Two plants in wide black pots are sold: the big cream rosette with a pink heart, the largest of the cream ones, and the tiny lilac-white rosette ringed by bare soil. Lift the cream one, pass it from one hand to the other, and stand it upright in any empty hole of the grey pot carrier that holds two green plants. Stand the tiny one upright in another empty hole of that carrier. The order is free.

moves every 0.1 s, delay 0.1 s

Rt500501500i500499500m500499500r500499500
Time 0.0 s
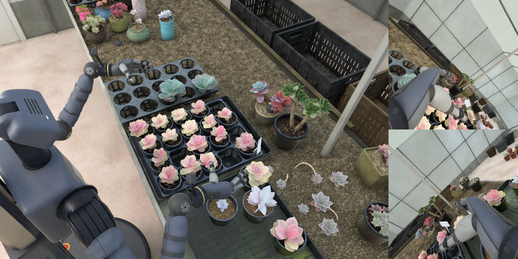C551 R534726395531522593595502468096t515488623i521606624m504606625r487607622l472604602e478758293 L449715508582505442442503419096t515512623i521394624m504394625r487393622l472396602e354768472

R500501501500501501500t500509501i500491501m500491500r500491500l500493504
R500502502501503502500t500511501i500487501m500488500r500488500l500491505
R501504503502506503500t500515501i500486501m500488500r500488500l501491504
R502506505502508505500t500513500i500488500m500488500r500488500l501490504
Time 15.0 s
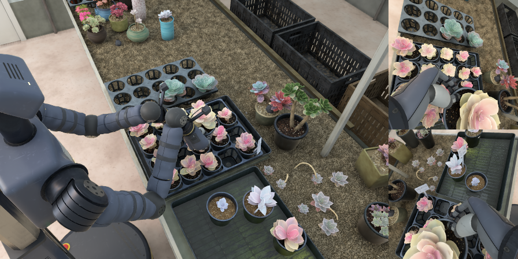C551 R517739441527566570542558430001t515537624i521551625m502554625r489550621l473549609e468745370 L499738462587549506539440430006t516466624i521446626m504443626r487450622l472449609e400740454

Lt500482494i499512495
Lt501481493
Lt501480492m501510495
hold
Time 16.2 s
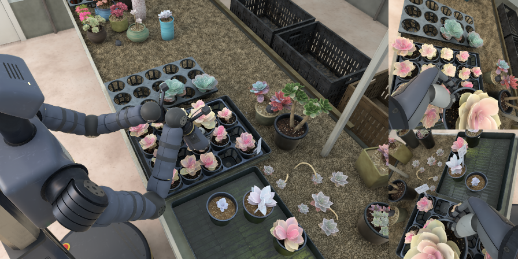C551 R517739441527565571542558430001t515537624i522551625m502554625r489550621l473549609e468745370 L499739462587550506540440430004t515464624i520447625m505444626r488450622l472449609e400739454

Rt506537480m503484491e525493487 Lt502471487i500518492
Re530489484
Re529487484 Lt503470486i501519491m500513493r501505497
R499500500500499501500t504531486i497479489m498486492r500494496e526486486 Lt505469485i502520490
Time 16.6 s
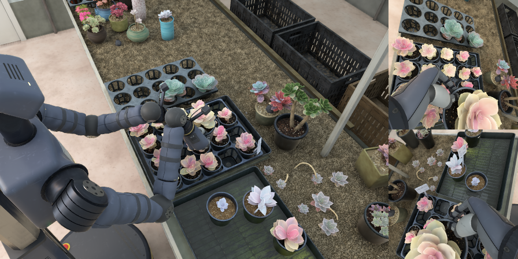C551 R517739441528565571542558430001t516537624i522551625m507555625r489551621l473549609e480741363 L499739462587550507540440430003t513464623i517447625m505444626r488450622l472449609e400740454

R499501500t502512496i499492497m498494497r500497499e516491491
Rt501499500i500501500m500501500r500501500l500501500e506497496 Lt505467484m501514493r500504498
R499500500501500501500t501498500i500502500m503503501r500503500l500502500 Lt504466483
Rt500497500i500503499m501504500r500503500l500504500
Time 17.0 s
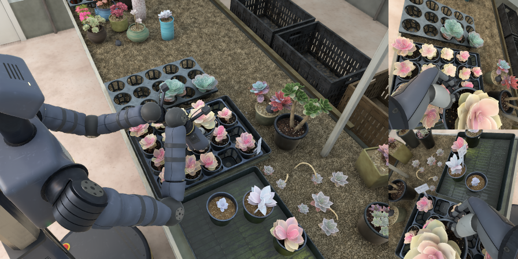C551 R517739441527566570542558430003t515536624i522553626m506555625r489552621l473550609e484738361 L499739462586550507540440431003t516463623i523447625m505444626r488452621l472449609e400740454

Rt500495500i500503500m500504500r501504500l500505500 Lt504466482i496521489m499516491
Rt500492501i500511500m500508500r500510501l500513500
R498496498t500492501i499509500m499508500e507495496 Lt506465481i496522489m500517491r501505498
R495490495m499505500r499507500l500509500e528479486 Lt507464480i497523488
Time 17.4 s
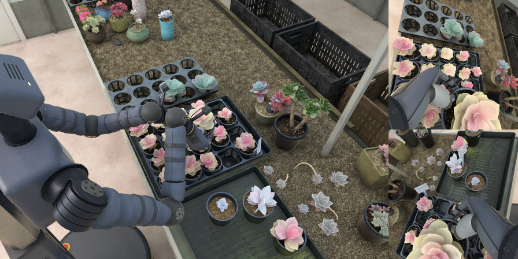C551 R516739441527565571542558430015t516531624i522560626m506562625r489559621l473559609e485737360 L499739462586550507540440430001t514462623i521447625m502444625r487451621l472449609e400740454

R492484490t499495501m499500500r499503500l500504500e545462478
R492480484500500500500l500502500e544457477 Lt506464479i497525486m505516490
R499480476501499500500t500498500e530469473
R509483468501499499500t500501500e517484466 L498498501
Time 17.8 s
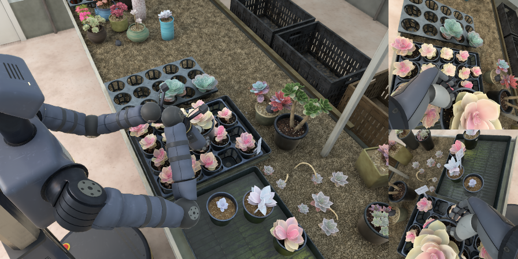C551 R514732436527565571542558431023t514526625i521564625m505564625r488564621l473565609e502722350 L499739462587549506539440430000t514461623i522447625m501445625r487451621l472449609e400740454

R519489462501498498500t500504500e510492457 L495498504499500499500m504517490r502506497
R527495459502497497500e506493448 L492498509
R530498458502498496500e503491443 L486498518499500500500
R530498458502498496500 L480497526499500501500
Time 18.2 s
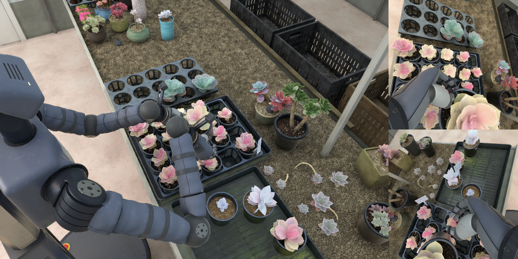C551 R522728422527563573546559433020t515529625i521564625m504564625r488564621l473566609e505720335 L497739464587550506539440431000t514461622i522448625m503444625r488450622l472449609e399740455

R529497458502497496500 L474497534498501501500
R529497458502498496500 L471497540498501501500e473500522
R530498458502498497500 L469498542498500501500e472498524
R530498458502498497500 L469498541498500502500e472497522
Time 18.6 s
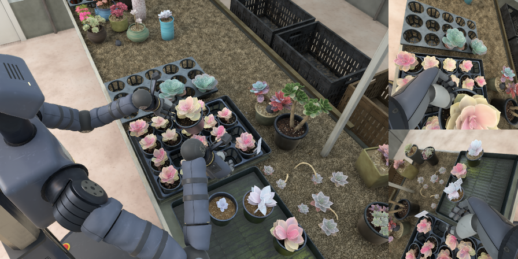C551 R537727401528558576552558437019t515530625i521564625m504564625r488564621l473566609e502710304 L486738481585553504541440431000t514461622i522448625m504444625r488449622l472449609e386740465

R530498458502498496500 L469498541498501502500e472497519
R530498458503498496500 L470497542498500501500e472495518
R530498457503498496500 L469498542498500501500
R530497458502498496500 L469497542499500502500
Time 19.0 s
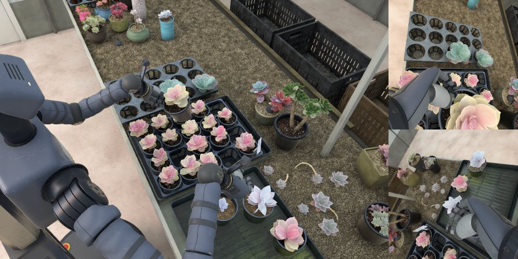C551 R550726383528554580557557441019t515530625i521564625m504564625r488564621l473566609e495689283 L472738499583556502543440432000t514461622i522448625m504444625r488450622l472449609e374738473

R529497460502497496500e488415485 L469498541498500502500t507465480i497523488r501508496
R529497459502497497500e487429494 L469498542498500501500
R530496457502498497500e488451499 L469498542498501501500
R530497458502498496500e491467501 L469497542498501502500
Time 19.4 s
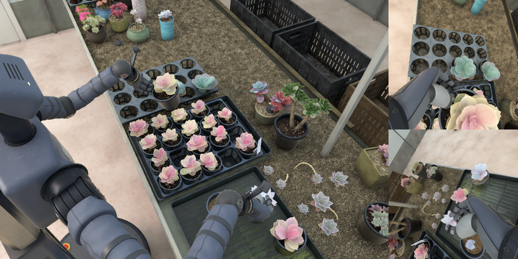C551 R564725365528550582562556445019t515530625i521564625m504564625r488564621l473566609e490659279 L459739517581559501544440433000t514461622i522448625m504444625r488450621l472449609e364734479

R527498462502498496500 L470497541498500502500
R523498468502498497500 L470497541499500502500t508465480m501518489
R517498477 L469498541499500502500e482486512
R511499484501500499500 L469498542498500501500e483485512
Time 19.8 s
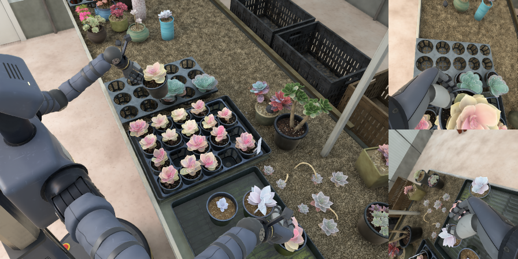C551 R575725350527546584566555449019t515530625i521564625m504564625r488564621l473566609e489651281 L446738535578563499546441434000t515461622i522448625m504444625r488450621l472449609e356729485

R505499492 L469499542498500501500
R501499497500500499500 L469501541498500502500
L471509538
L473519535499500501500
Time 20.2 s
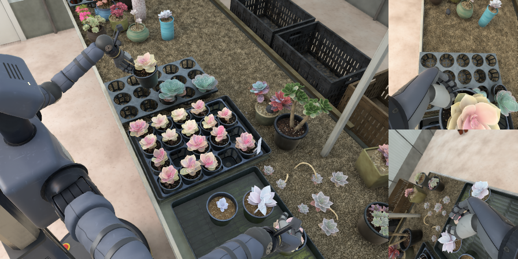C551 R577724347528545585567554449019t515530625i521564625m504564625r488564621l473566609e488651281 L432740554576565497548441435000t515461623i522448625m504444625r488450621l472449609e352723488

L478530529
L482537523
L487539515
L491534510
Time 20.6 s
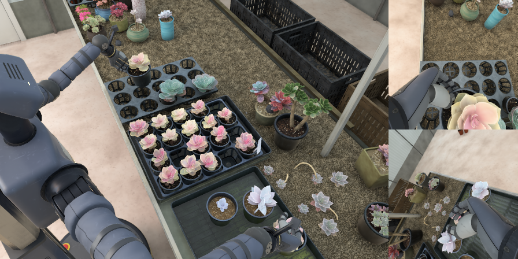C551 R577724348528545585567554449019t515530625i521564625m504564625r488564621l473566609e488651281 L423754566575566496548442435000t515461623i522448625m504444625r488451621l472449609e351724488

L495525506
L497516503
L498507501499500500500
hold
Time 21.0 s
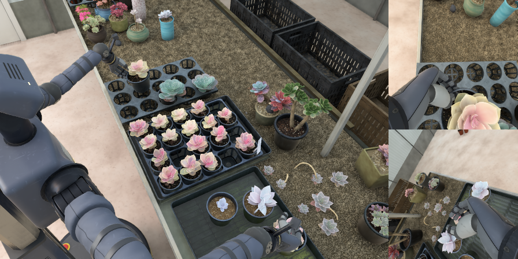C551 R577724348528545585567554449019t515530625i521564625m504564625r488564621l473566609e488651281 L421764569575566496549442435000t515461623i522448625m504444625r488451621l472449609e352726487

hold
hold
hold
Lt508465481i497524487m501519489
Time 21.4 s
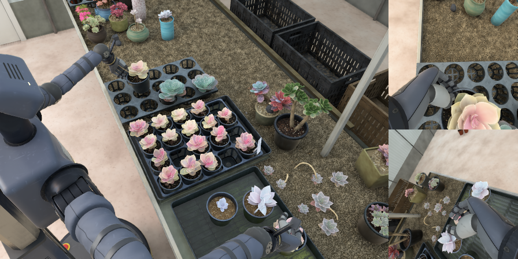C551 R577724348528545585567554449019t515530625i521564625m504564625r488564621l473566609e488651281 L421765569574567496549442435000t515461623i522448625m504444625r488451621l472449609e353726487

L499496499
R499501499 L499495498
hold
hold
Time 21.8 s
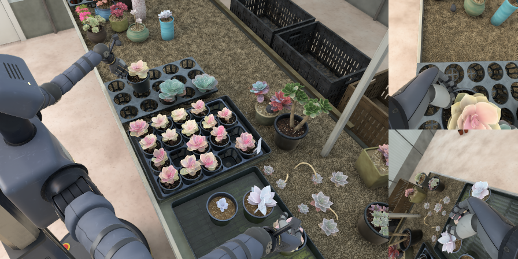C551 R577725348528545585567554449019t515530625i521564625m504564625r488564621l473566609e488651281 L421764569574567496549442435000t516461623i522448625m506445625r488451621l472449609e352726487

hold
L500499500499500501500
L501501501499500503500
L502504501499500504500
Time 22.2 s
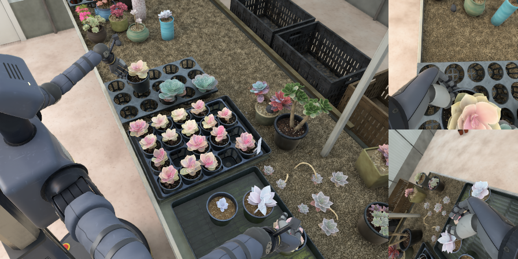C551 R577724348528545585567554449019t515530625i521564625m504564625r488564621l473566609e488651281 L421765569573568496550443435000t516461623i522448625m506445625r488451621l472449609e353725487

L502506500499500505500
L501505500499500505500
L501503500499500504500
L500505500
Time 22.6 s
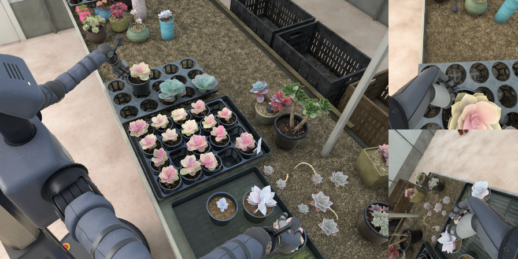C551 R577725348528545585567554449019t515530625i521564625m504564625r488564621l473566609e488651281 L422768569567574495555447436000t516461623i522448625m506445625r488451621l472449609e357724488

L500507499
L499511499
L499512499
L499513499
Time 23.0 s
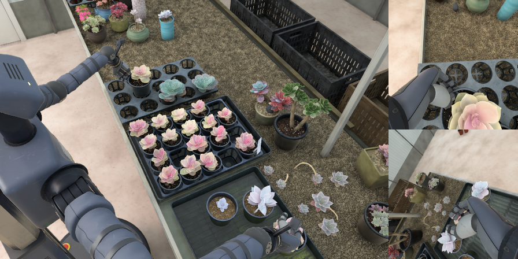C551 R577724348528545585567554449019t515530625i521564625m504564625r488564621l473566609e488651281 L422773569566575495555447436000t516461623i522448625m506445625r488451621l472449609e359725488

L499512499
L500510500
L500508500
L500504499
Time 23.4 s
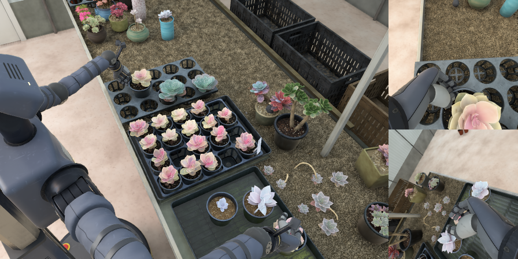C551 R577724348528545585567554449019t515530625i521564625m504564625r488564621l473566609e488651281 L422779569566575495555447436000t516461623i522448625m506445625r488451621l472449609e360726487

hold
L500500499499500500500
hold
Lt505473488i498519491m499514492r501505497
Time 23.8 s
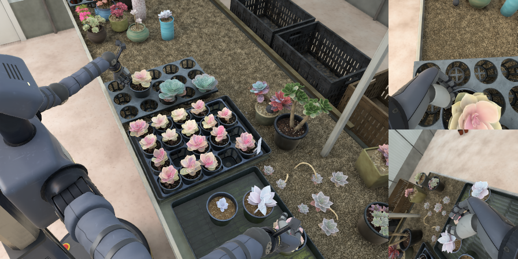C551 R577724347528545585567554449019t515530625i521564625m504564625r488564621l473566609e488651281 L422779569566575495556447436000t516461623i522448625m506445625r488452621l472449609e360726487

L500499499t502490497i499507498m500505498r500502499
Lt500501500i500499500m501499500r500499500l500499500
Lt501502500i501498500m503498500r500497500l500497500
Lt501503500i501497500m501497500r500496500l500496500
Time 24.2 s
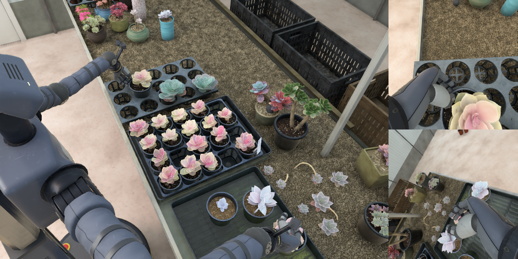C551 R577724347528545585567554449019t515530625i521564625m504564625r488564621l473566609e488651281 L422779569566575495556447436003t515463623i521446626m505444625r488451621l472449609e360726487

L500499500t501504500i500496500m501496500r500495500l500495500
L500498500t501508500i500492499m500494500r500488501l500491500
L497493499t500509501m499495500
L494487498t501509502r500492501l500493500e487497502
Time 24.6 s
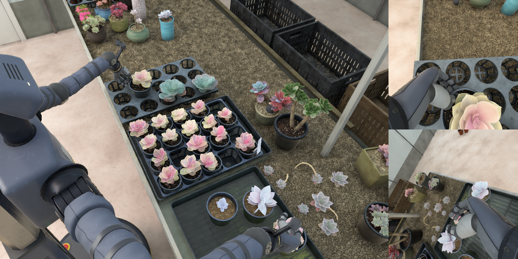C551 R577724347528545585567554449019t515530625i521564625m504564625r488564621l473566609e488651281 L422779569566575495555447436009t515465623i522442626m506440625r488445621l472443609e360726487

L490480497t501508502l500495500
L488474496t502511501i499496500m499496500r500495500l500493500
L489469493502503500500t502510501
L492465490505507500500
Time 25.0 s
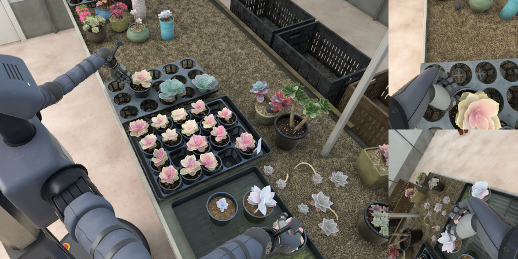C551 R577724347528545585567554449019t515530625i521564625m504564625r488564621l473566609e488651281 L418772568566575495555447436021t514473624i521436625m504436625r488436622l472434609e353725487

L498463487508511499500t502507501i500499501
L502465484509513499500t500497500
L507470479510515499500t499494499
R500500500 L511476474510515499500
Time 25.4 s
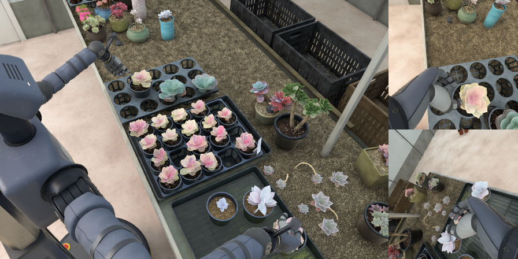C551 R577724347528545585567554449019t515530625i521564625m504564625r488564621l473566609e488651281 L417754561566575493542456421030t516478625i521433626m504433625r488433622l472431609e340723486

L516485467510515499500t499496500
L521492462510515499500
L524497458510515499500e488505491
L526499456510514499500e491506491
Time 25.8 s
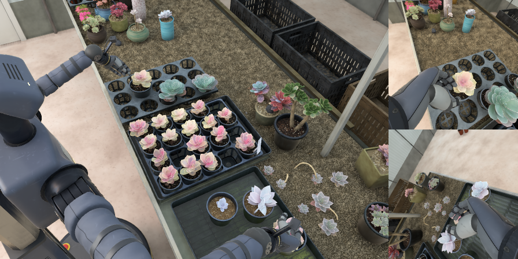C551 R577724347528545585567554449019t515530625i521564625m504564625r488564621l473566609e488651281 L425749546565576490522469408025t515473625i521433626m504433625r488433622l472431609e334725482

L526500454510514499500e495508491
L526501454510515499500
L527501455510515499500
L527500455510515499500
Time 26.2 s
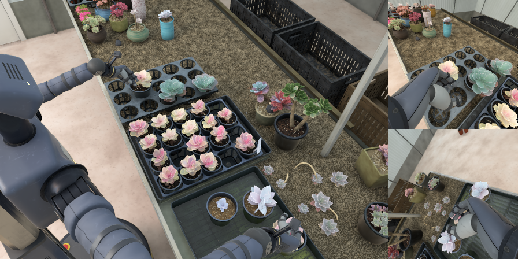C551 R577725347528545585567554449019t515530625i521564625m504564625r488564621l473566609e489651281 L436749526563577489501484401025t515473625i521433626m504433625r488433622l472431609e333730478

L526500455511515499500
L526500455510515499500
L527500455510515499500e510510495
L527500455510514499500e512510495
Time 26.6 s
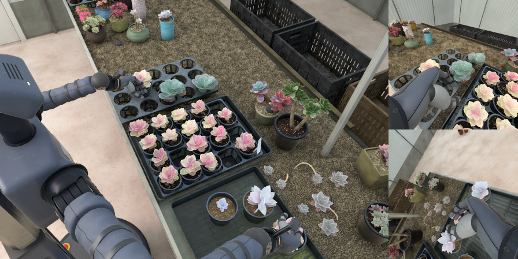C551 R577725347528545585567554449019t515530625i521564625m504564625r488564621l473566609e489651281 L446749509561578487481498402025t515473625i521433626m504433625r488433622l472431609e335733476

L526500455510514499500e515511494
L526500455510515499500e517511493
L527500454510515499500e519511493
L527499454510515499500e521510493
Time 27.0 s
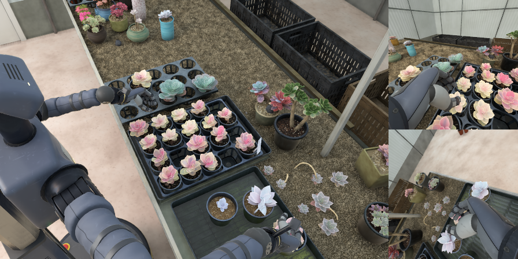C551 R577724347528545585567554449019t515530625i521564625m504564625r488564621l473566609e488651281 L460749486559580486458515411025t515473625i521433626m504433625r488433622l472431609e344739472

L526499455510515499500e522509493
L526500455511514499500e523509493
L526500455511514499500
L526500455510515499500
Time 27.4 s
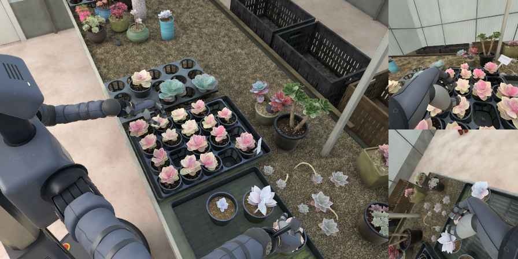C551 R577725347528545585567554449019t515530625i521564625m504564625r488564621l473566609e488651281 L471749466557581487440530426025t515473625i521433626m504433625r488433622l472431609e355743469

L526500455510515499500
L526500455510515499500e529503493
L526500454510515499500e531501494
L526500455510514499500e532500493
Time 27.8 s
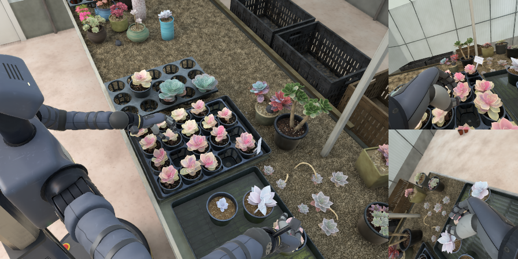C551 R577724347528545585567554449019t515530625i521564625m504564625r488564621l473566609e488651281 L483749446555583487426541447025t515473625i521433626m504433625r488433622l472431609e368745466

L526500455510514499500e533498492
L526500455510515499500e534496492
L526500454510515499500e535495491
L526500454510515499500e536493490
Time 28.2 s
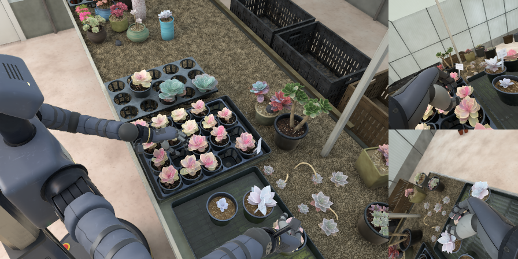C551 R577725347528545585567554449019t515530625i521564625m504564625r488564621l473566609e488651281 L494749426553584488417548471025t515473625i521433626m504433625r488433622l472431609e383744462

L526500454510514499500e536490489
L526502455510514499500
L525507456509514499500
L524515457508512499500e531491482
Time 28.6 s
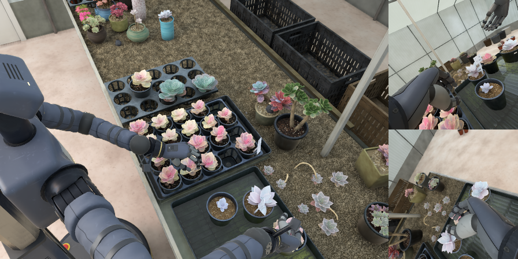C551 R577724347528545585567554449019t515530625i521564625m504564625r488564621l473566609e488651281 L506750406552585490414552497025t515473625i521433626m504433625r488433622l472431609e398739456

L522525461506509499500e529488484
L519533467504507500500e527486487
L514536475503504500500e521489488
L509534483e511498485
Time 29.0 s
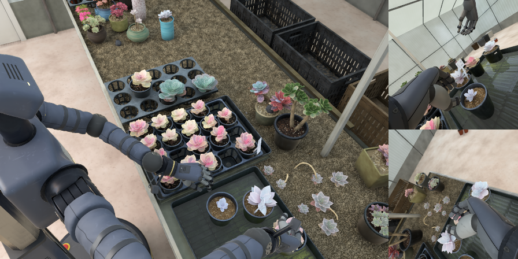C551 R577725347528545585567554449019t515530625i521564625m504564625r488564621l473566609e488651281 L515762390551586491415551513025t515473625i521433626m504433625r488433622l472431609e410734450

L506526490e503504485
L503517494
L501508497
hold
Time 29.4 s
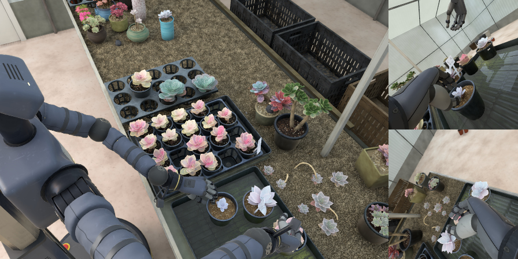C551 R577724347528545585567554449019t515530625i521564625m504564625r488564621l473566609e488651281 L518772386551586492415551514025t515473625i521433626m504433625r488433622l472431609e411736445

hold
hold
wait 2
L500502501
hold
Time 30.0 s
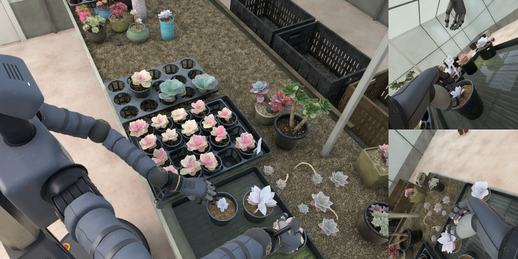C551 R577725347528545585567554449019t515530625i521564625m504564625r488564621l473566609e488651281 L518772386551586492415552514025t515473625i521433626m504433625r488433622l472431609e411736445

L500501501
hold
hold
L499505500
L498511500
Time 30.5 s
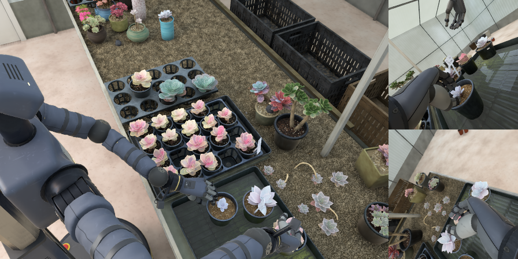C551 R577725347528545585567554449019t515530625i521564625m504564625r488564621l473566609e488651281 L518773386551586492415552514025t515473625i521433626m504433625r488433622l472431609e410736444

L498517500
L498521500
L499522500
L499520500t500495500i500506500m500504500r500504500l500505500
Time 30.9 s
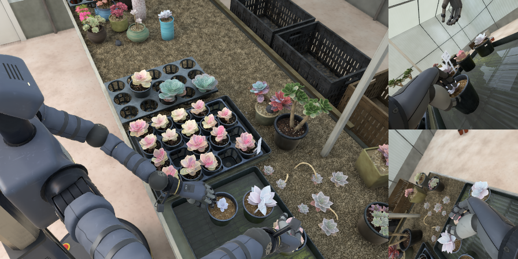C551 R577725347528545585567554449019t515530625i521564625m504564625r488564621l473566609e488651281 L517782386551586492415552514025t515473625i521433626m504433625r488433622l472431609e408740440

L499517500t500494500m500505500r500505500
L500513500i500507499r500505500l501506500
L501507500t500495500i500507500m500505500r500505500l501506500
L501502500t500495500i500502500m500505500r500505500l500501500
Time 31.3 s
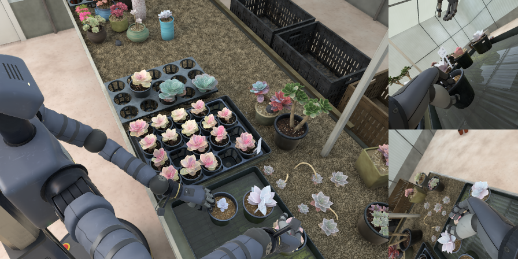C551 R577724347528545585567554449019t515530625i521564625m504564625r488564621l473566609e488651281 L518787386551585492416552514013t515467625i521439626m504439625r488439622l472437610e407742437

L501502500t500495500m500505500r500505500e504496503
Lt500495500i500501499m500505500r500505500e505495504
L501503501t500495500m500505500r500501500
L501502501t500495500m500501500e504496502
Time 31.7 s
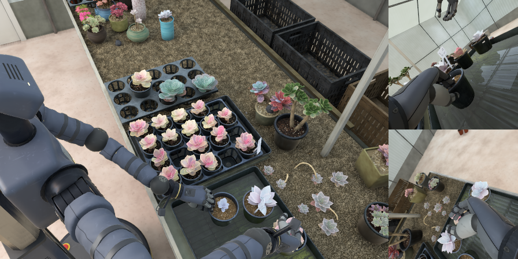C551 R577725347528545585567554449019t515530625i521564625m504564625r488564621l473566609e488651281 L518787386551585492416552514004t515461625i521439626m504444626r488443622l472436609e408740437

L501502501t500495498i500505499m500501499r500502499l500501500
Lt502479490i499514495m501506496r500504498l501502500
Lt505465479i499523490m501511494r500506497l501504499
Lt506460473i499525488m501513493r501507497
